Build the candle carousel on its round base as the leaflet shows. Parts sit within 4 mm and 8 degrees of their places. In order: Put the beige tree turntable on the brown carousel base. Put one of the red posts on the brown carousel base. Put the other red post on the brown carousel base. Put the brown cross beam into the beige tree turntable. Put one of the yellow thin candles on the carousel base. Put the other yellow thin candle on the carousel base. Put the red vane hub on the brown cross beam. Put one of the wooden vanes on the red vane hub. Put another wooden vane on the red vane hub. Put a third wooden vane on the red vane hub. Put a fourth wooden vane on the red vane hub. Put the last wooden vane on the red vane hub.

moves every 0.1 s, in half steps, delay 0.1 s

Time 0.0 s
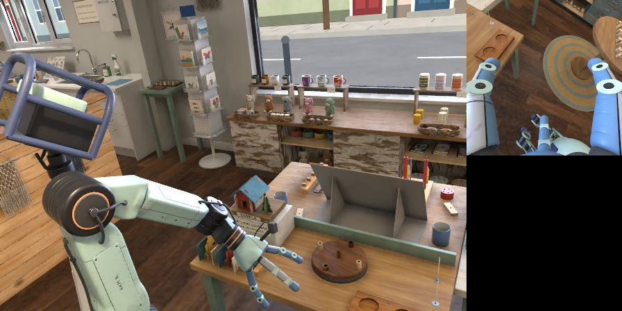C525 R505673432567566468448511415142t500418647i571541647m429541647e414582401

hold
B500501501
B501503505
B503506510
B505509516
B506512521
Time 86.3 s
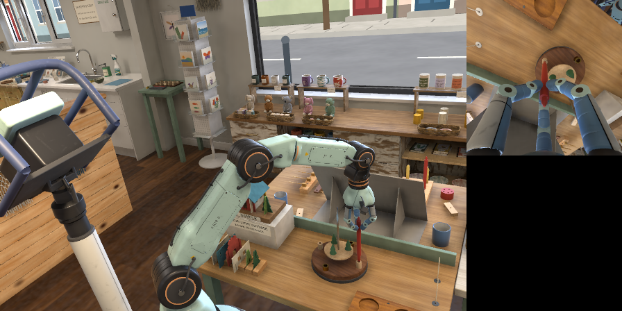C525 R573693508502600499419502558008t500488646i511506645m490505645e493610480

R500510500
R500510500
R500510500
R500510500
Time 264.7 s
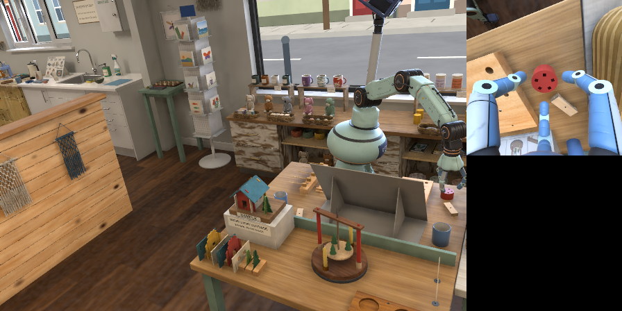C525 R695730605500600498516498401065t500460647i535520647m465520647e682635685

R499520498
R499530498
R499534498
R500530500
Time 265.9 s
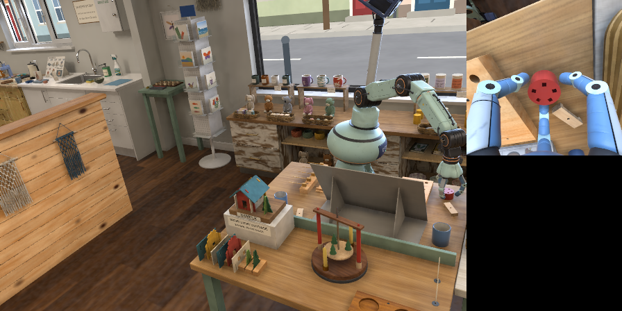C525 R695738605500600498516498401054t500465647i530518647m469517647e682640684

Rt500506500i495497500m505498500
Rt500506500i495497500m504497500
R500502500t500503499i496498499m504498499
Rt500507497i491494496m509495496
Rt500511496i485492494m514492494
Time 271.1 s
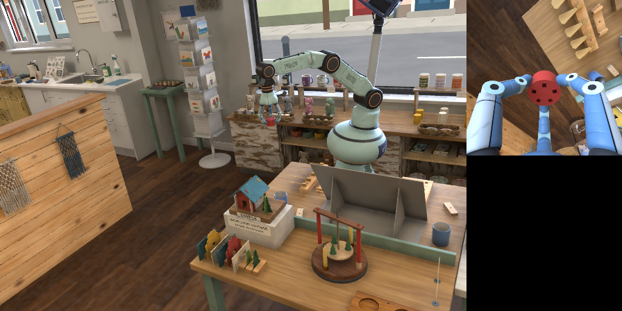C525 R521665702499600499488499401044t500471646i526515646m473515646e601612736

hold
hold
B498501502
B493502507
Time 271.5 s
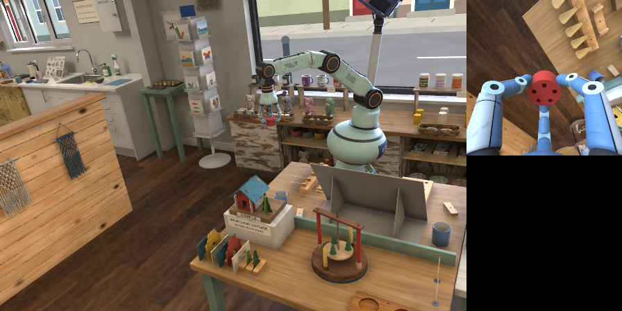C525 R520665702499600499488499401044t500471646i526515646m473515646e601612736

B488503513
B482505518
B477506524
B472507529
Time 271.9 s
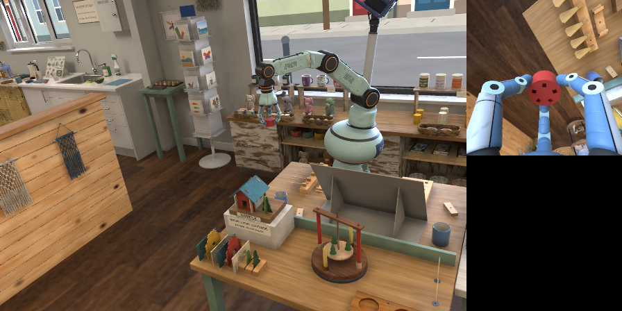C525 R520665700499600499491499400044t500471646i526515646m473515646e598612737

B468508533
B464510538
B459511543
B454511548
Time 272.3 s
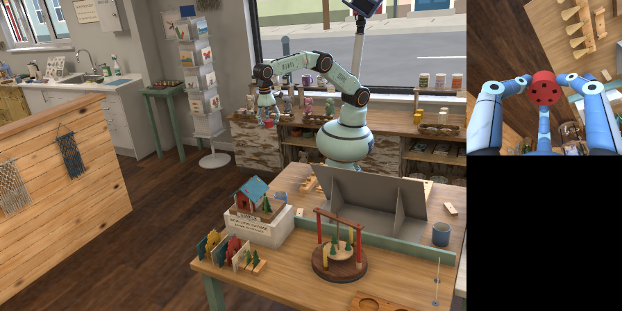C525 R517665697499600499501499400044t500471646i526515646m473515646e592612741

B451512551
B448512554
B444513559
B440514562
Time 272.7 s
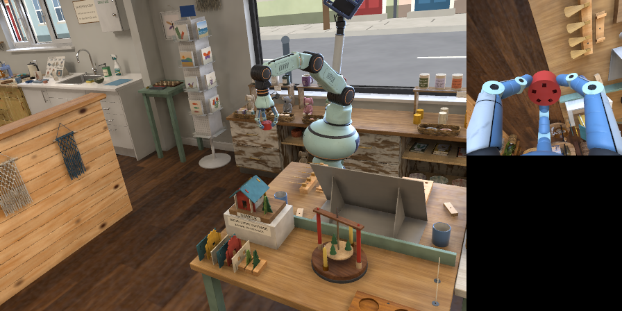C525 R514665689499600499519499402044t500471646i526515646m473515646e582612746

B438514564
B435515567
B433515570
B432515571
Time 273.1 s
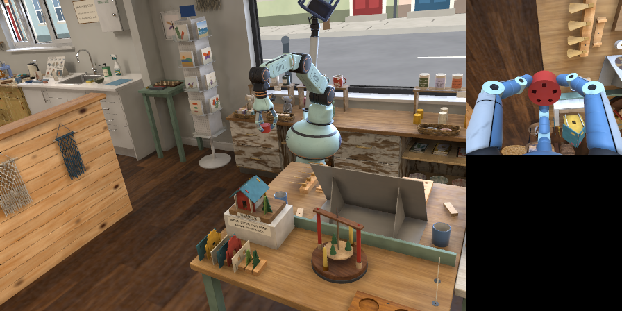C525 R512665682499600499536499407044t500471646i526515646m473515646e567612749

B429516573
B428516574
Ri486494495m515493495 B428516575
B428516576
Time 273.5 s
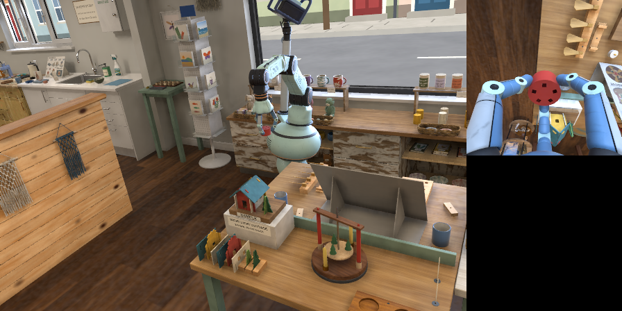C525 R512665671499600499558499418044t500471646i526515646m473515646e551612750

B428516575
B428515575
B429515573
B431516572
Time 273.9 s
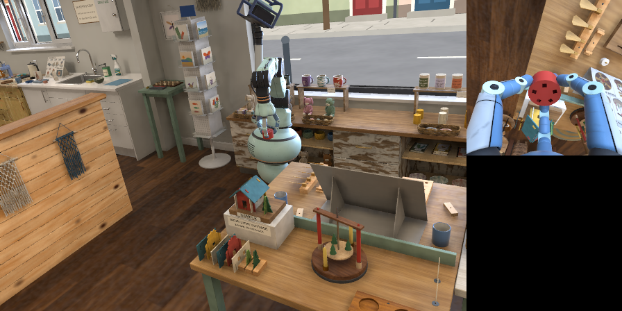C525 R514665661500600498575499434044t500471646i526516646m473516646e534612746

B432516571
B434515568
B436514566
B439514563
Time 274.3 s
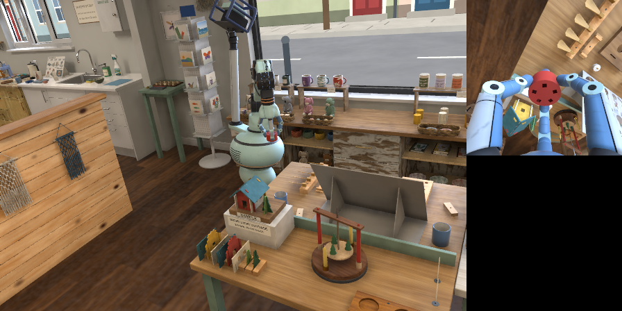C525 R518665652500600498587499451044t500471646i526516646m473516646e519612740

B442514560
B446513557
B449512554
B453511549
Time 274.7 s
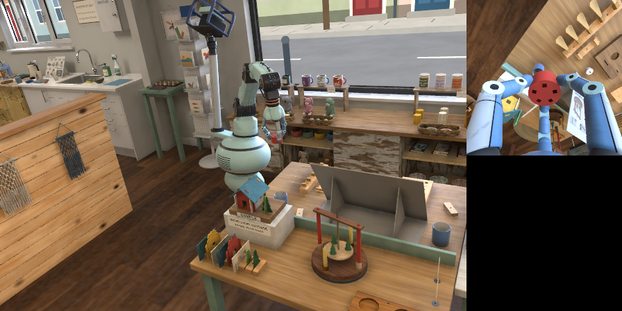C525 R523665645500600499595499468044t500471646i526516646m473516646e508612731

B456511546
B461510541
B465509536
B470508532
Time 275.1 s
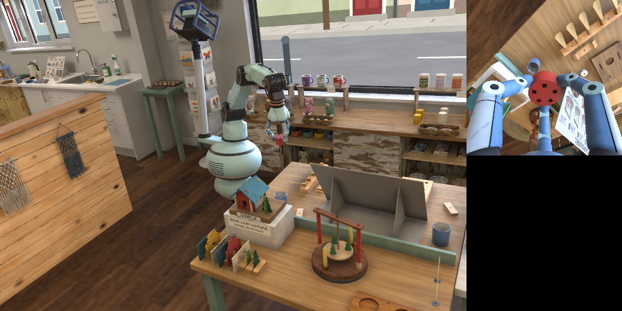C525 R527665641501600499598499480044t500471646i526516646m473516646e500612724

B475507527
B479506521
B484504516
B490503511
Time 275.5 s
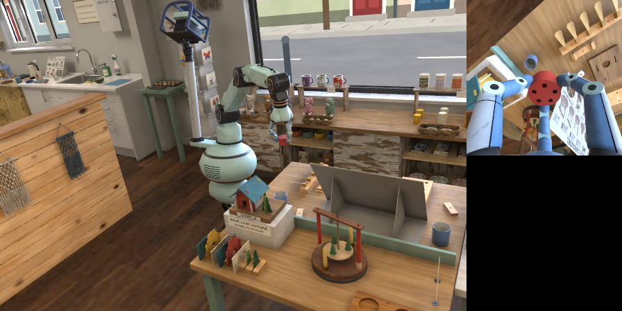C525 R530665639501600499599499487044t500471646i526516646m473516646e496612719

B495502506
hold
B497501501
B494503504
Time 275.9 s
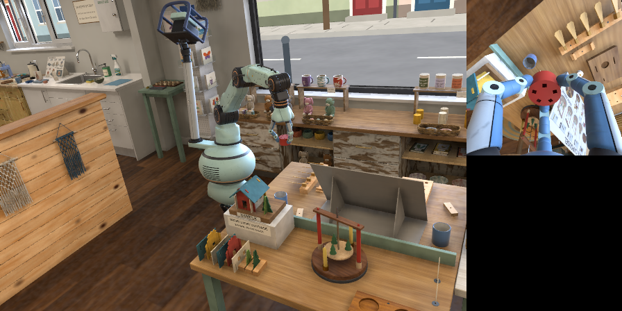C525 R531665638501600499599499490044t500471646i526516646m473516646e495612718

B490505507
B486507508
B483508510
B480509513
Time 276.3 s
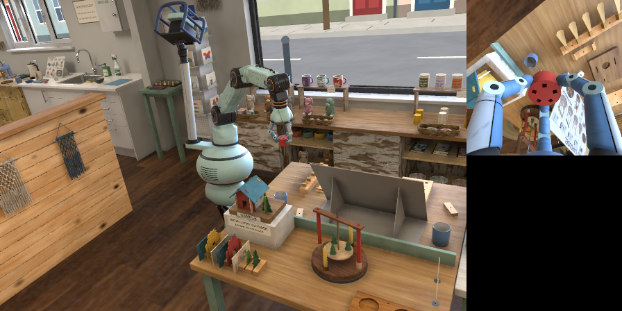C525 R529665637501600499600499492044t500471646i526516646m473516646e493612716

B477511515
B474513516
B472514518
B469515520
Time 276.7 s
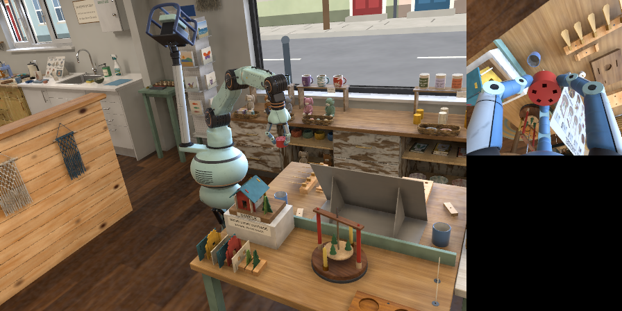C525 R526665634501600499600499496044t500471646i526516646m473516646e486612712

B465516522
B462517524
B460519526
B457521527
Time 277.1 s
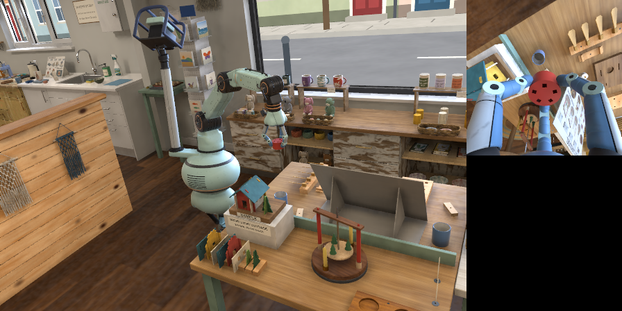C525 R522665630501600499600499502044t500471646i526516646m473516646e477612704

B455521528
Ri486492495m516493494 B452522530
B450523532
B447524534
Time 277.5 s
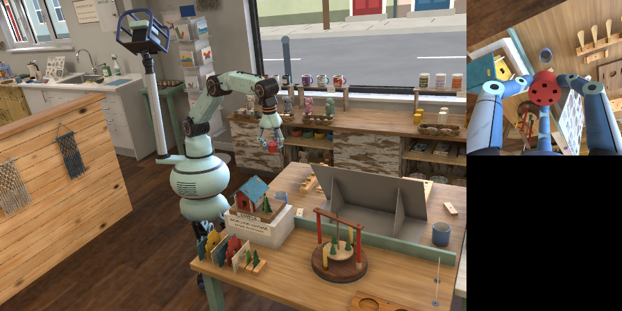C525 R516665623501600499599499512044t500471646i526515647m474516646e466612694

B445525535
B443526536
B442527536
B441528537
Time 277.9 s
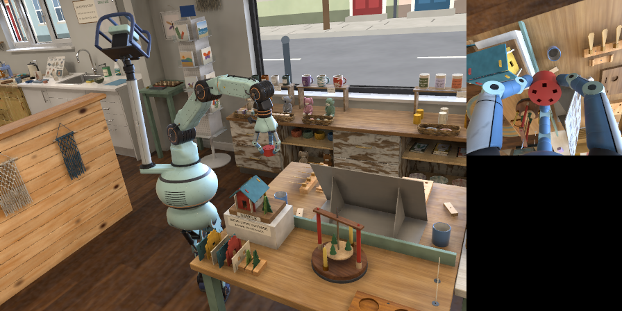C525 R511665615501600499597499523044t500471646i526515647m474516646e453612680

B438528539
B437528540
B435529541
B434530541
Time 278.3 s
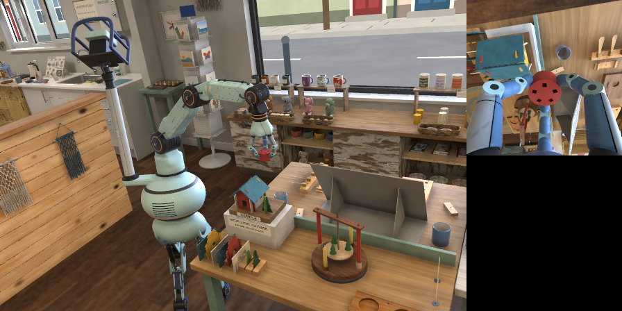C525 R506665605501600499594499534044t500471646i526515647m474516646e440612663

B433530542
B433530542
B432531543
B432531543
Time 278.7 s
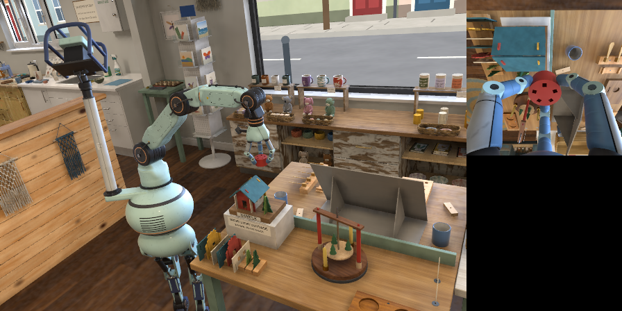C525 R501665594501600499589499546044t500471646i526515647m474516646e429612643

B431531543
Ri485494494m515492494 B431531544
B430531545
B430531544
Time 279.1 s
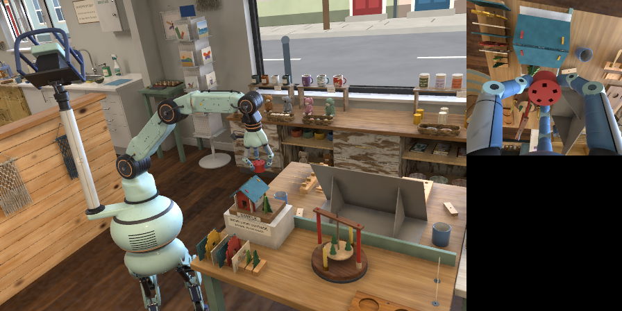C525 R499665582501600499582499557044t500471646i526515647m474516646e421612621

B432531543
B431531543
B433530542
B433530542
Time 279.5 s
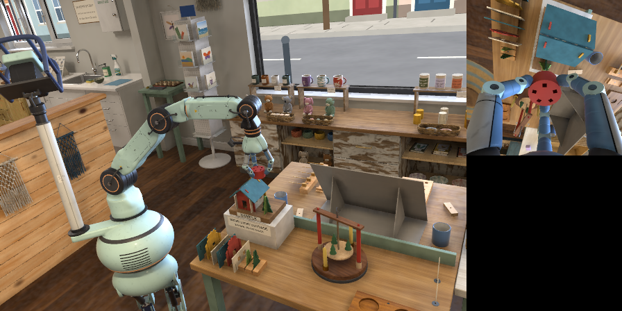C525 R497665569501600500574499568044t500471646i526516646m474516646e415612598

B433530542
B435530541
B436529540
B438528539
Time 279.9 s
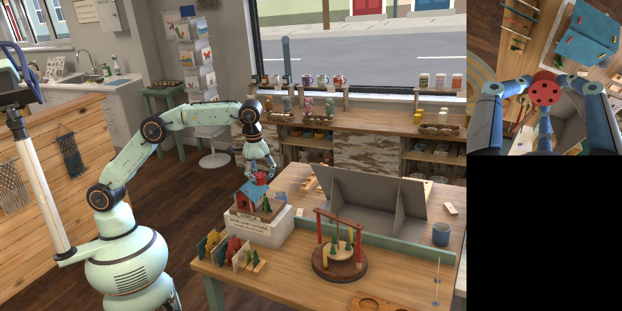C525 R498665557501600500565499576044t500471646i526516646m474516646e412612575

B439528539
B441527538
B442526536
B444526535
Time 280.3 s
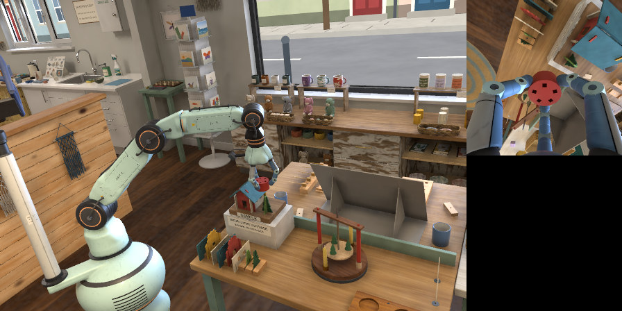C525 R499665548501600500556499583044t500471646i526516646m474516646e413612554

B447525534
B448524533
B451523531
B453522530
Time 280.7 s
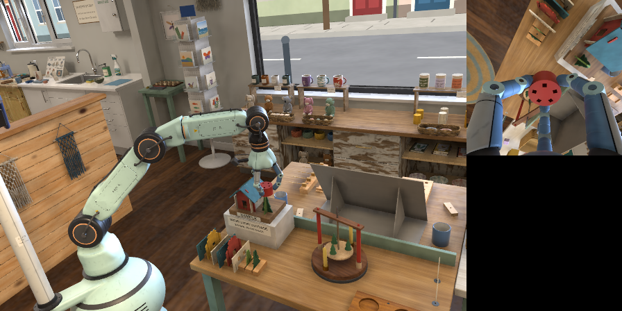C525 R502665537501600500546499589044t500471646i526516646m474516646e415612536

B456521528
B458519526
B461518525
B463517523
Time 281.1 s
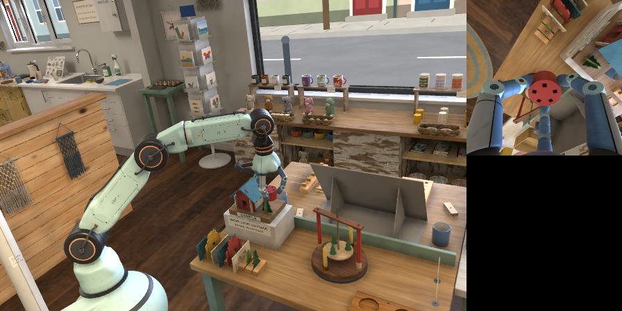C525 R505665530501600500539499592044t500471646i526516646m474516646e418612521

B466516522
B470515519
B473514518
B476512516
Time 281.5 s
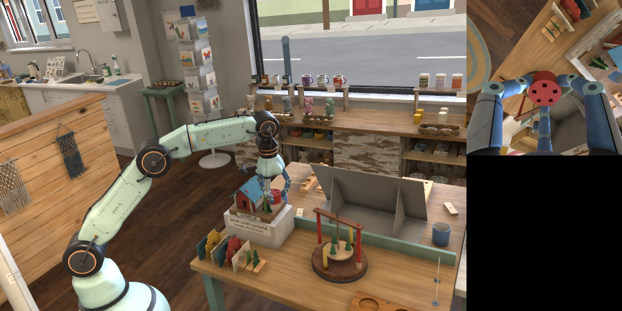C525 R508665525501600500533499594044t500471646i526516646m474516646e422612509

B478510514
B481509511
B485507509
B488506508
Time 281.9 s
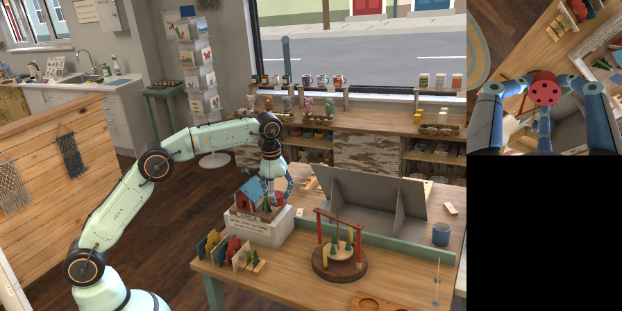C525 R509665521501600500529499596044t500471646i526516646m474516646e425612502

B491504506
B495503504
hold
hold
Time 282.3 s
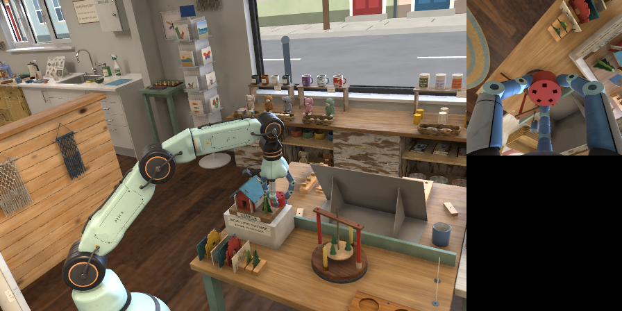C525 R510665520501600501527499596044t500471646i526516646m474516646e426612499

hold
hold
hold
hold
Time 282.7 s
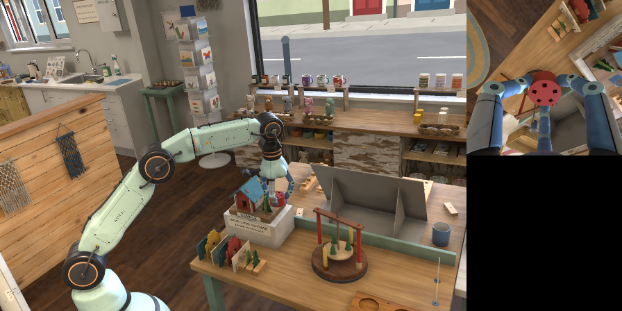C525 R510665520501600500527499596044t500471646i526516646m474516646e426612499

hold
B498499501
B490497504
B477493509
B465489514
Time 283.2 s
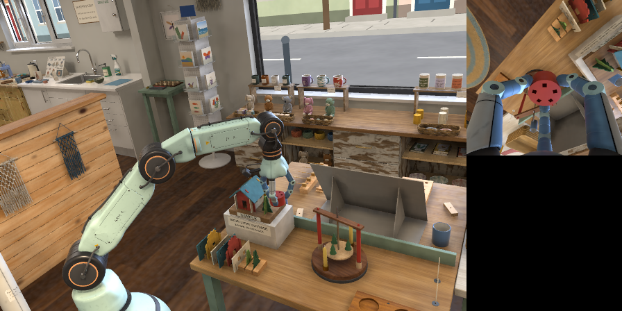C525 R510665521502600500527499596044t500471646i526516646m474516646e427612499

B455486518
B447484521
B441482524
B440482524
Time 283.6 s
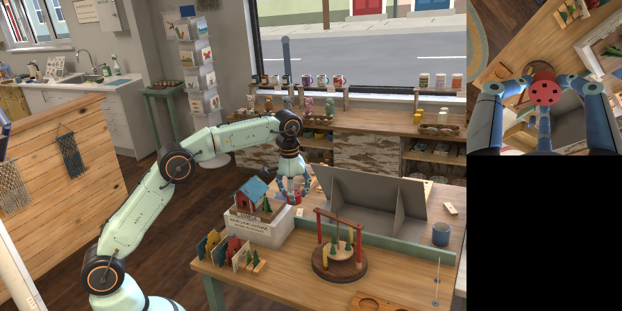C525 R526665520502600500522499598044t500471646i526516646m474516646e443612494

B441481524
B445482523
B451485521
B459488517
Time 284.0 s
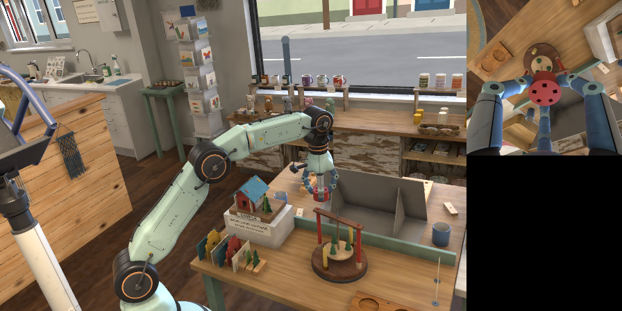C525 R546665520501600501516499599044t500471646i526516646m474516646e467612489

B469491512
B481494508
hold
hold
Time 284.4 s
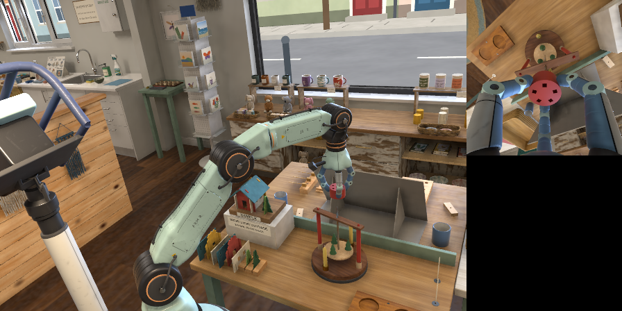C525 R560665522501600501511499599044t500471646i526516646m474516646e480612487

hold
hold
hold
hold
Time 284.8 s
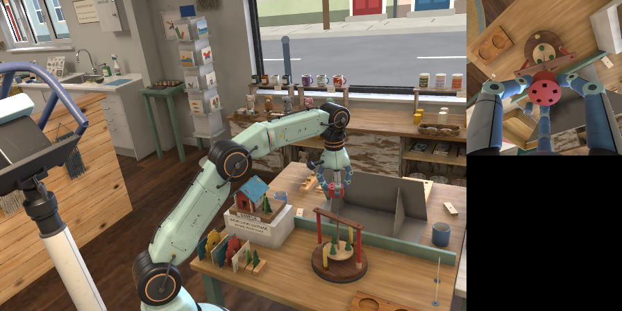C525 R559665522501600501511499599044t500471646i526516646m474516646e479612487

hold
R498500501
R500510500
R500520500
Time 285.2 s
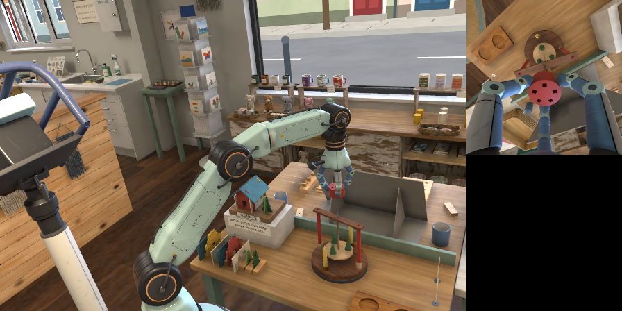C525 R559665522501600501511499599044t500471646i526516646m474516646e480612487

R498532501
R496538502499502498500
R498532501
R500522500
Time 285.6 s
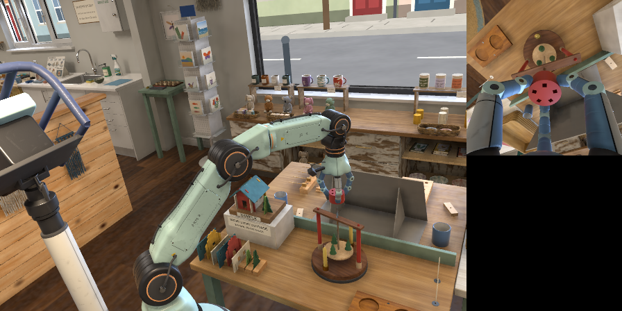C525 R559672522502600500511499599044t500471646i526516646m474516646e479611487

R500512500
hold
hold
hold
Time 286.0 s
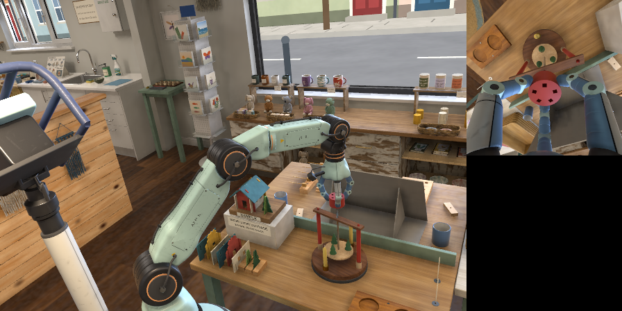C525 R559675522502600500511499599044t500471646i526516646m474516646e478611487

R500504500
R500508500
R500510500
R500510500
R500510500
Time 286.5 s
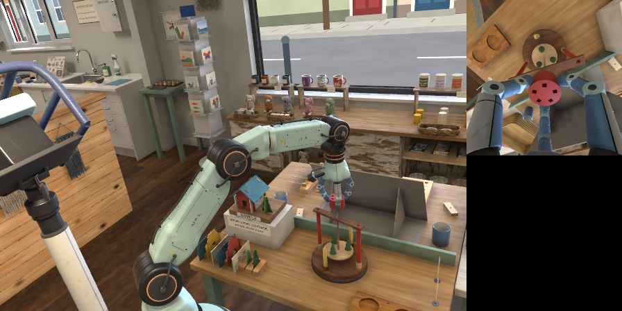C525 R559676522502600500511499599044t500471646i526516646m474516646e478611488

R500510500
R500510500
R500510500
R500510500
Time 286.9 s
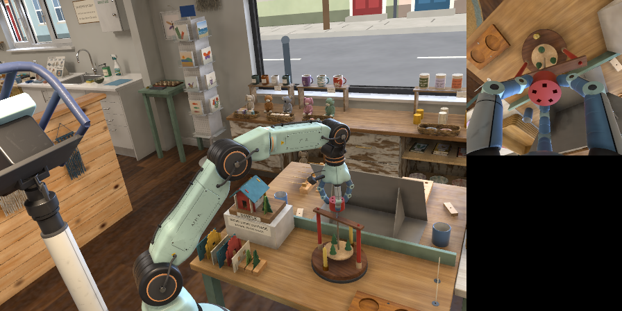C525 R559678522502600500511499599044t500471646i526516646m474516646e479611488

R500510500
R500508500
R500508500
hold
